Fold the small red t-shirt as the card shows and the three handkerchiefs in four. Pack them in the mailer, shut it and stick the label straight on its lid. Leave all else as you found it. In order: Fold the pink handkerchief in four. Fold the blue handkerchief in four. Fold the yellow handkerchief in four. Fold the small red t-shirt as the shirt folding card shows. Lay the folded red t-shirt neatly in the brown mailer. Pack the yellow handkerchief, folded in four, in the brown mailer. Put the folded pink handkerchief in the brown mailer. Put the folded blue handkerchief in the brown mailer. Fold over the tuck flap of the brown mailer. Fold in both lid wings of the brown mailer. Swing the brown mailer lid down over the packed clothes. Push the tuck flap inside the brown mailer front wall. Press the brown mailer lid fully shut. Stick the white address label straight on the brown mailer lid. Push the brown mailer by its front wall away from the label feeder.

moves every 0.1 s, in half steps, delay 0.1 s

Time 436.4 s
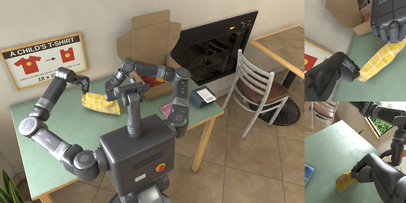C545 R453752497501600500413501451000t513541625i520553626m504550625r488547622l472549610e548721514 L411751509500600500460500408000t515462625i522451625m504453625r487453621l472451610e374727417

R492524467 L491526465
R494524468 L491526465
R494524468 L492524467
R495522470e493502501 L494522468
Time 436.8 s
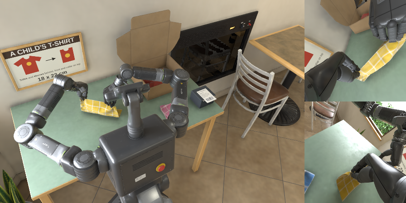C545 R452758491501600500413501451000t513541625i520553626m504550625r488547622l472549610e546723514 L409757502500600500459500409000t515462625i522451625m504453625r487453621l472451610e370731410

R495520473 L494522471e487508469
R495518473 L494520471
R496518474 L495518473
R496516477 L496516477
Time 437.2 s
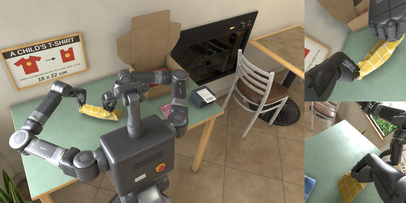C545 R450762485501600500413500451000t513541625i520553626m504550625r488547622l472549610e545724515 L408762496500600500459500409000t515462625i522451625m504453625r487453621l472451610e367733404

R497514479 L494514478
R497512481 L496512480
R498510483 L497510481
R499504490 L499506490
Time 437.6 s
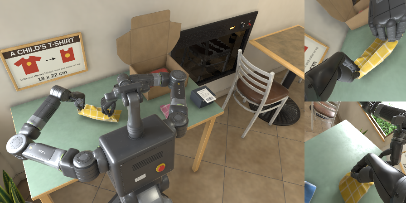C545 R449766481501600500413500451000t513541625i520553626m504550625r488547622l472549610e543725515 L406765491500600500459500409000t515462625i522451625m504453625r487453621l472451610e366734399

R502500496 L500500497
hold
hold
hold
hold
